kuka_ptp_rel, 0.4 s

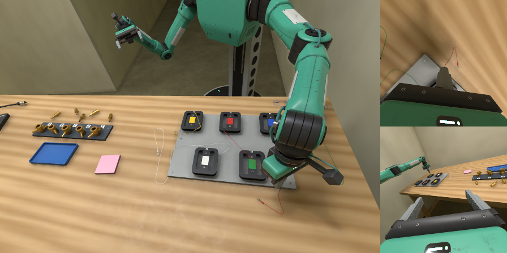R joints 26 27 8 114 -86 79 -26, 574 -230 185, 39 91 -16, 90 -41 -14, 110. L joints 90 49 -86 32 -94 88 -125, 712 677 60, 7 4 -100, 95 -30 6, 0. Torso joints 494. Camera 1004 724 586, -40 -55 -74, -71 70 -13

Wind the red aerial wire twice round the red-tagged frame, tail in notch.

L: PTP_REL {A1 0.01, A2 0.89, A3 -0.13, A4 0.98, A5 0.09, A6 1.29, A7 1.37}
L: GRIP(1.2)
